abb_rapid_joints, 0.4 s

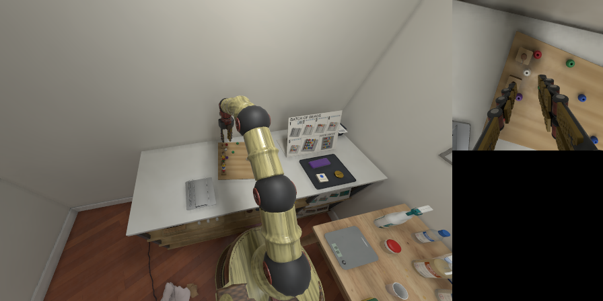R joints -2 48 10 63 0 58 167, 790 33 960, 0 0 -100, 26 -97 0, 36. Torso joints 260. Base. Head -11 51. Camera 57 177 1746, 62 -12 -78, -19 -98 0
MoveAbsJ [-2.5,48.2,9.9,63.3,0.0,58.4,167.3], vmax, fine, tool0;
g_MoveTo 36.2;
Set_torso [259.7];
Set_base [0.0,0.0,0.0];
Set_head [-10.9,50.5];

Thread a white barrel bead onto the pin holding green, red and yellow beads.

MoveAbsJ [-2.4,52.1,12.2,62.5,0.0,52.6,167.1], vmax, fine, tool0;
Set_base [0.2,0.0,0.0];
